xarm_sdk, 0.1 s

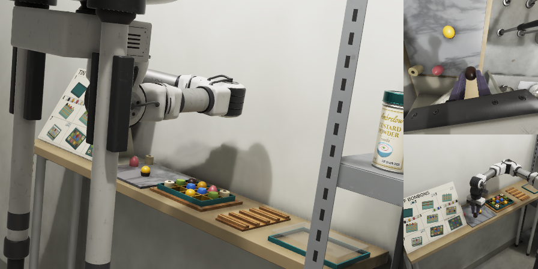R 518 357 88, 1 0 -100, -96 -29 -1, 24. Camera -502 -987 440, 71 68 -17, 71 -70 12
arm.set_servo_cartesian([517.8, 357.4, 88.2, -179.6, 0.1, -73.0])
arm.set_gripper_position(186)

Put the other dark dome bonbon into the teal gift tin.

arm.set_servo_cartesian([523.1, 301.7, 91.2, -180.0, -0.2, -69.0])
arm.set_gripper_position(163)
